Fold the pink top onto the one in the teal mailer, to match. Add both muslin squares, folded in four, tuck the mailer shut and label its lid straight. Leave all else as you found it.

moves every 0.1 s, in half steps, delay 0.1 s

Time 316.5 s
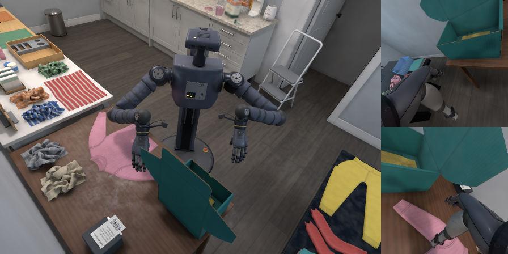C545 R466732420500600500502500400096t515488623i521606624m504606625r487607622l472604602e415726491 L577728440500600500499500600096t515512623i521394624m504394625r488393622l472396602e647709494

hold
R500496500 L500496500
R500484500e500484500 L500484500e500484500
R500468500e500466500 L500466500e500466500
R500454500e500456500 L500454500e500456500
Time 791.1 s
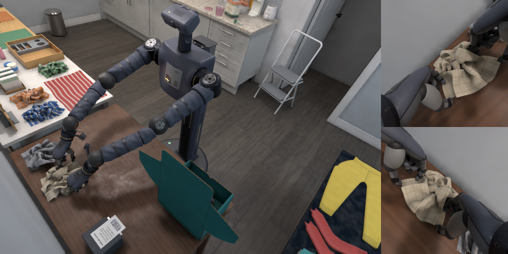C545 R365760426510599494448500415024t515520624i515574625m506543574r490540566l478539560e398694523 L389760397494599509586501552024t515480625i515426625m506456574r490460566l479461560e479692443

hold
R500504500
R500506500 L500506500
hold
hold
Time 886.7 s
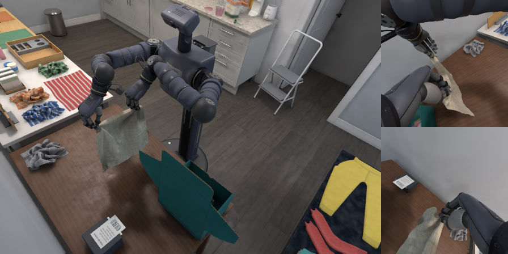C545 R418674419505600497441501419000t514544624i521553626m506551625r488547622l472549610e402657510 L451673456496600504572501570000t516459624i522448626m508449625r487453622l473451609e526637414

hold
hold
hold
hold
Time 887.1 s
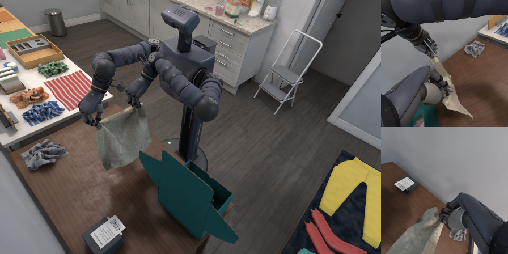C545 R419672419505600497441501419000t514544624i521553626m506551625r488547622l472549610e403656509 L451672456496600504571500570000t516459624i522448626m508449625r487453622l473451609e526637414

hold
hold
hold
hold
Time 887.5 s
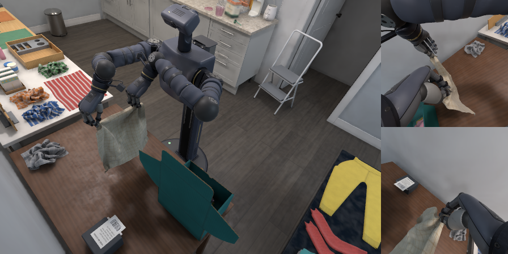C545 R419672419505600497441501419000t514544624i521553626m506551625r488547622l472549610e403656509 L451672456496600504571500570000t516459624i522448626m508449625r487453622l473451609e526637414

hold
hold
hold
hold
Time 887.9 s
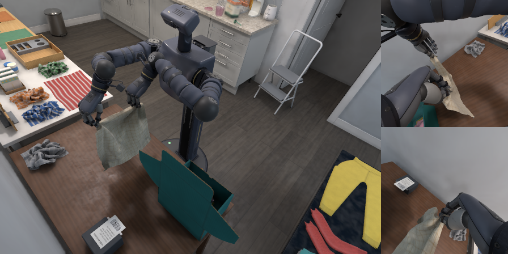C545 R419672419505600497441501419000t514544624i521553626m506551625r488547622l472549610e403656509 L451672456496600504571500570000t516459624i522448626m508449625r487453622l473451609e526637414

hold
hold
hold
hold
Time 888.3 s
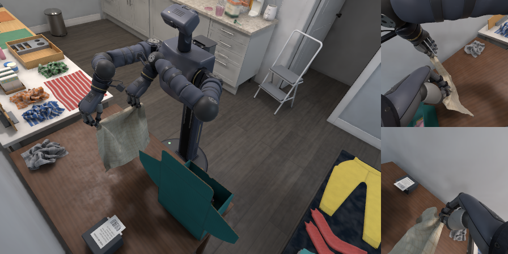C545 R419672419505600497441501419000t514544624i521553626m506551625r488547622l472549610e403656509 L451672456496600504571500570000t516459624i522448626m508449625r487453622l473451609e526637414

hold
hold
hold
hold
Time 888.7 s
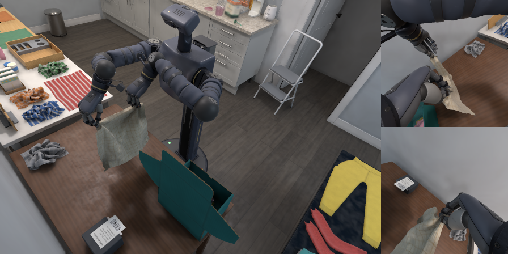C545 R419672419505600497441501419000t514544624i521553626m506551625r488547622l472549610e403656509 L451672456496600504571500570000t516459624i522448626m508449625r487453622l473451609e526637414

hold
hold
hold
hold
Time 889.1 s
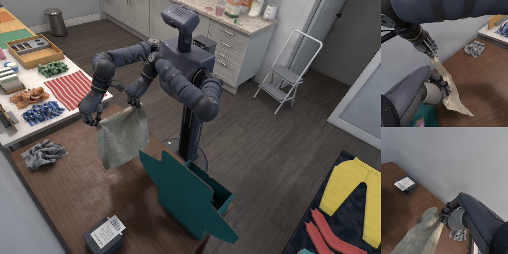C545 R419672419505600497441501419000t514544624i521553626m506551625r488547622l472549610e403656509 L451672456496600504571500570000t516459624i522448626m508449625r487453622l473451609e526637414

hold
hold
hold
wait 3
R494514505 L494514505
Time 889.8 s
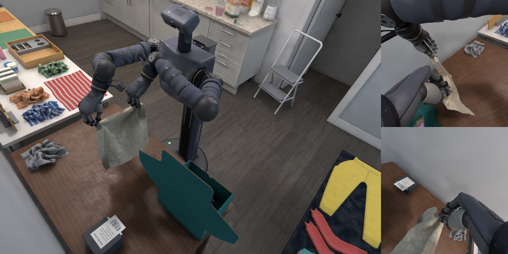C545 R419672419505600497441501419000t514544624i521553626m506551625r488547622l472549610e403656509 L451672456496600504571500570000t516459624i522448626m508449625r487453622l473451609e526637414

R489528510498500501500 L489528510500502500500
R484534513 L487536513
R484534513 L485536514501500497500
R479536517501500502500 L479536520
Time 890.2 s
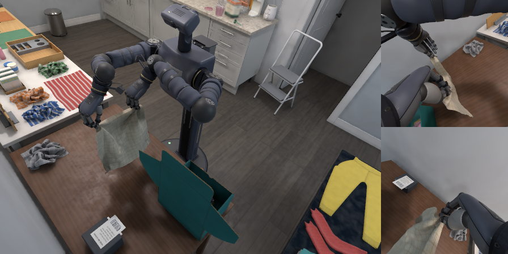C545 R416678421505600496441500419000t514544624i521553626m506551625r488547622l472549610e399661513 L449678458496600504572500569000t516459624i522448626m508449625r487453622l473451609e522639414

R474538524 L474538524500500500500
R470538529e471522535 L471540528e456508511
R468542530 L468540530e454508512
R468546530 L468546530e451516514
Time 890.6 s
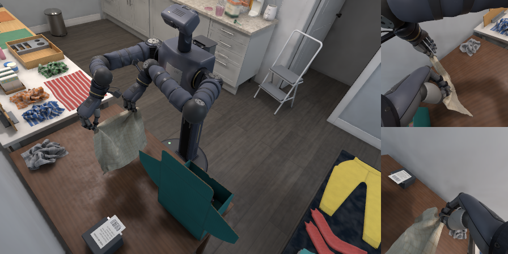C545 R411685425504600497441499419000t514544624i521553626m506551625r488547622l472549610e395665517 L444685463497600504572500569000t516459624i522448626m508449625r487453622l473451609e515641415

R468550530 L468552530e449522515
R467552528 L466552531
R465552529 L466552531
R464554531 L467554532
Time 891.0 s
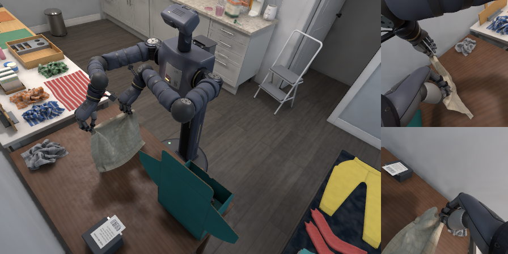C545 R404696431504600497441499419000t514544624i521553626m506551625r488547622l472549610e390672526 L437696469497600504572500569000t516459624i522448626m508449625r487453622l473451609e504645419

R467554532 L467552532
R470550529 L468548530
R471546526 L471546526
R472544525 L474546524e466520522
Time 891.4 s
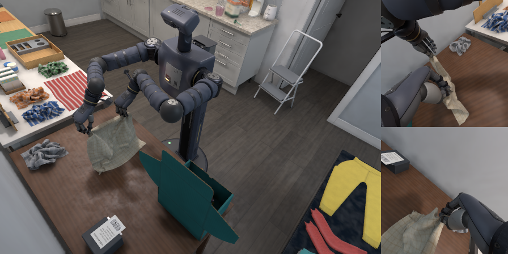C545 R396709439504600497441500419000t514544624i521553626m506551625r488547622l472549610e385680537 L428709476497600504572500569000t516459624i522448626m508449625r487453622l473451609e491653425

R472546525 L474546524
R471544526 L472544525
R472544525e490512538 L472544525
R476540523e494512532 L476540523
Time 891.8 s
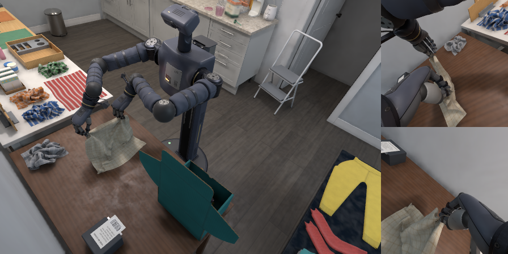C545 R390719444504600497441499419000t514544624i521553626m506551625r488547622l472549610e383685545 L423719482497600504572499569000t516459624i522448626m508449625r487453622l473451609e484659430

R479536520e497518526 L479536520
R481534516e497516526 L479534517
R479534517e497512524 L482534518
R480534519e497512526 L482532518
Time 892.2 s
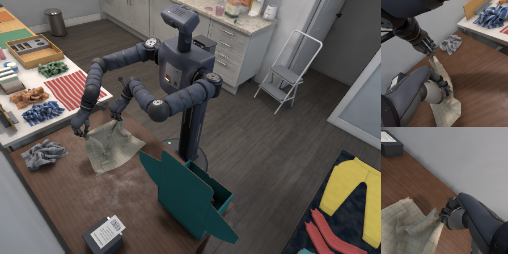C545 R386726448504600497441500419000t514544624i521553626m506551625r488547622l472549610e383687549 L418726486497600504572499569000t516459624i522448626m508449625r487453622l473451609e480662434

R482532518 L481532516e488536515
R489518510 L488520511
hold
hold
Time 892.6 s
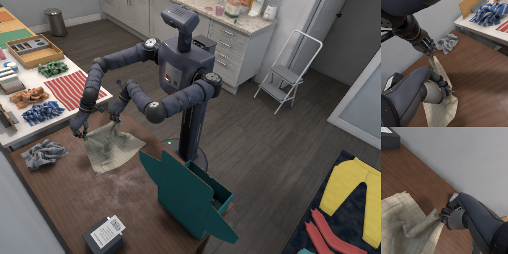C545 R382732452504600497441500419000t514544624i521553626m506551625r488547622l472549610e383689553 L414732489497600504572500569000t516459624i522448626m508449625r487453622l473451609e477668438

hold
hold
hold
R512496489 L514494488
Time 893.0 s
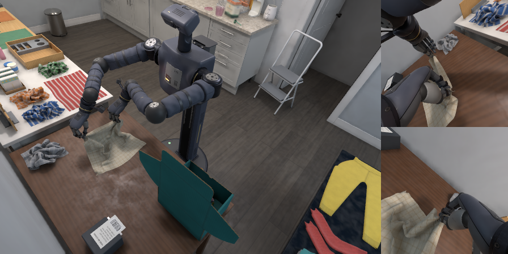C545 R382732452504600497441500419000t514544624i521553626m506551625r488547622l472549610e383689553 L415732489497600504572500569000t516459624i522448626m508449625r487453622l473451609e477668437

R528490479 L529490478
R536488473 L534486474
R535490471 L535488471
R537498468499500498500 L537498468
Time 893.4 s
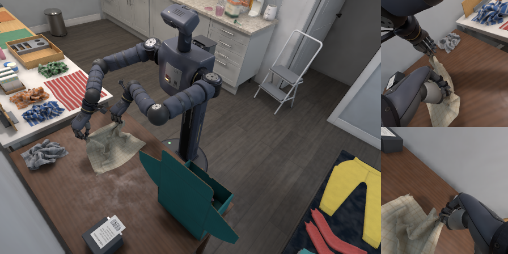C545 R387730448504600497441500419000t514544624i521553626m506551625r488547622l472549610e384690549 L419730485497600504572500569000t516459624i522448626m508449625r487453622l473451609e481667433

R544506462 L544508462e542496463
R548512458 L548512458e549496460
R546512459 L548512458e547498465
R541520466 L540518464e540502473
